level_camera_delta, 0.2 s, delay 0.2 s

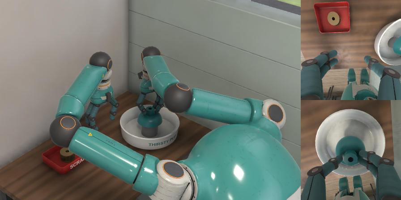R 24 1103 1608, 1 100 0, 82 -1 57, 40, tips 0 -29 146, 12 28 147, -12 28 147. L -144 1034 1426, 0 100 0, 72 0 69, 66, tips 0 42 146, 12 -41 147, -12 -41 147. Camera 1228, 1 55 83, 100 -2 0

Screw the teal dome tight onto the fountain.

R500500500500501500471t500514497i500489498m500489498 L500500500500500500501t500500500i500501500m500500500
